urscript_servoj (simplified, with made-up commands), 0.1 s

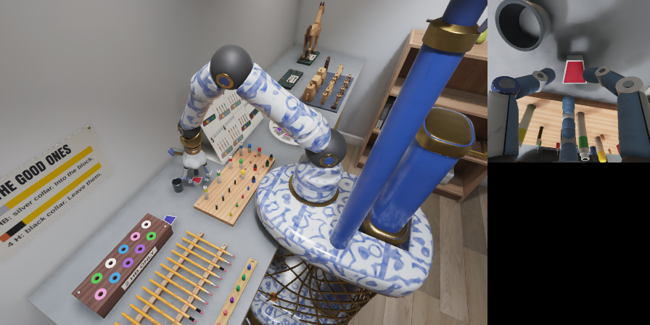R joints -26 45 -22 111 31 31 89, 490 61 43, 0 0 -100, -30 -96 0, 40, tips 0 -28 147, 25 14 147, -24 14 147. Torso joints 580. Base. Camera 10 593 822, 33 -63 -70, -88 -47 2
servoj([-0.4490, 0.7769, -0.3847, 1.9296, 0.5478, 0.5371, 1.5568])
rq_move(183)
set_thumb([0.000, -0.028, 0.147])
set_index([0.025, 0.014, 0.147])
set_middle([-0.024, 0.014, 0.147])
set_torso([0.580])
set_base([0.000, 0.000, 0.0000])

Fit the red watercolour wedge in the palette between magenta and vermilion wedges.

servoj([-0.4292, 0.8020, -0.3744, 1.9101, 0.5539, 0.5293, 1.5440])
rq_move(182)
set_base([0.000, 0.000, 0.0003])
